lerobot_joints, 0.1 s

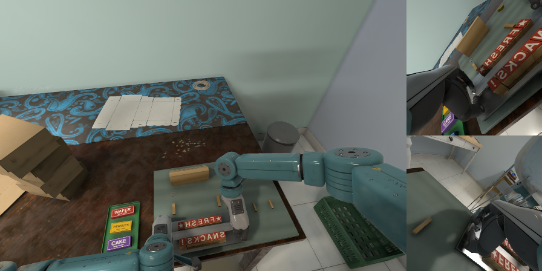R joints 60 25 -94 77 92 -87 -128, 325 -159 774, 0 0 -100, -100 0 0, 10, tips 17 29 107, 18 64 107, 6 45 62. L joints 39 24 -94 110 -4 -92 89, 327 71 778, 0 13 -99, -100 1 0, 10, tips 18 -30 106, 18 -64 107, 6 -45 63. Torso joints 363. Base. Camera 128 -14 1421, 69 -12 -72, -18 -98 0
{"right_j1.pos": 59.7, "right_j2.pos": 25.4, "right_j3.pos": -94.2, "right_j4.pos": 77.0, "right_j5.pos": 92.4, "right_j6.pos": -86.9, "right_j7.pos": -128.5, "right_grip.pos": 10, "right_thumb_x.pos": 17.2, "right_thumb_y.pos": 29.5, "right_thumb_z.pos": 106.9, "right_index_x.pos": 18.4, "right_index_y.pos": 64.0, "right_index_z.pos": 107.4, "right_middle_x.pos": 6.3, "right_middle_y.pos": 44.7, "right_middle_z.pos": 62.4, "left_j1.pos": 39.3, "left_j2.pos": 23.8, "left_j3.pos": -94.3, "left_j4.pos": 109.5, "left_j5.pos": -4.2, "left_j6.pos": -91.8, "left_j7.pos": 89.2, "left_grip.pos": 10, "left_thumb_x.pos": 17.7, "left_thumb_y.pos": -29.7, "left_thumb_z.pos": 106.0, "left_index_x.pos": 18.0, "left_index_y.pos": -64.5, "left_index_z.pos": 107.3, "left_middle_x.pos": 6.3, "left_middle_y.pos": -44.6, "left_middle_z.pos": 63.1, "t1.pos": 363.4, "forward.pos": 0.0, "left.pos": 0.0, "turn_left.pos": 0.0}

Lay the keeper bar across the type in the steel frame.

{"right_j1.pos": 59.8, "right_j2.pos": 25.7, "right_j3.pos": -94.1, "right_j4.pos": 77.7, "right_j5.pos": 92.5, "right_j6.pos": -87.0, "right_j7.pos": -128.1, "right_grip.pos": 0, "right_thumb_x.pos": 18.8, "right_thumb_y.pos": 39.6, "right_thumb_z.pos": 102.5, "right_index_x.pos": 20.3, "right_index_y.pos": 53.4, "right_index_z.pos": 101.5, "right_middle_x.pos": 6.3, "right_middle_y.pos": 44.7, "right_middle_z.pos": 62.3, "left_j1.pos": 39.4, "left_j2.pos": 23.8, "left_j3.pos": -94.1, "left_j4.pos": 109.8, "left_j5.pos": -4.0, "left_j6.pos": -92.1, "left_j7.pos": 89.0, "left_grip.pos": 0, "left_thumb_x.pos": 18.1, "left_thumb_y.pos": -40.2, "left_thumb_z.pos": 101.7, "left_index_x.pos": 19.4, "left_index_y.pos": -54.9, "left_index_z.pos": 103.1, "left_middle_x.pos": 6.3, "left_middle_y.pos": -44.7, "left_middle_z.pos": 63.2, "t1.pos": 363.2, "forward.pos": 0.0, "left.pos": 0.0, "turn_left.pos": 0.0}
